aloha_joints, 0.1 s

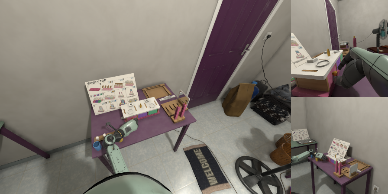R joints -8 2 97 -69 -74 122, 621 -142 56, 69 -36 -63, -17 -92 34, 14, tips 19 32 148, 20 80 150, 8 52 85, -14 48 78. Torso joints 580. Base. Head -23 43. Camera 107 -33 805, 67 -29 -69, -40 -92 0
[-0.132, 0.030, 1.696, -1.206, -1.283, 2.131, 0.13, 0.019, 0.032, 0.148, 0.020, 0.080, 0.150, 0.008, 0.052, 0.085, -0.014, 0.048, 0.078, 0.580, 0.000, 0.000, 0.000, -0.409, 0.759]

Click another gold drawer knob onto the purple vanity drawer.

[-0.149, 0.014, 1.741, -1.193, -1.301, 2.019, 0.13, 0.019, 0.032, 0.148, 0.020, 0.079, 0.150, 0.008, 0.052, 0.088, -0.014, 0.048, 0.080, 0.580, 0.000, 0.000, 0.000, -0.409, 0.761]
